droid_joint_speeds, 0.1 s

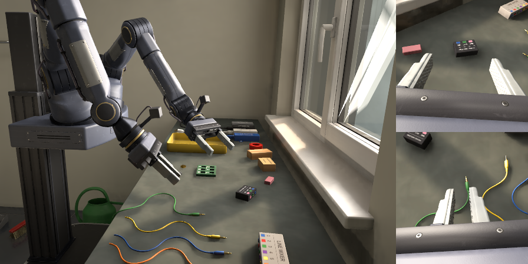R joints 52 33 3 112 107 24 19, 455 -464 101, 71 4 -70, 5 -100 0, 20. L joints -53 81 -29 82 163 31 27, 569 -248 113, 62 -63 -46, -71 -71 2, 82. Torso joints 498. Camera 556 -1163 391, -6 97 -24, 100 7 2

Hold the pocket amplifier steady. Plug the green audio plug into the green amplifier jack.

[-0.08, 0.31, 0.04, -0.37, -0.41, -0.25, 0.38, 0.82, -0.41, 0.96, -0.89, -1.01, 0.01, -0.66, 1.46, 0.25, 0.010]
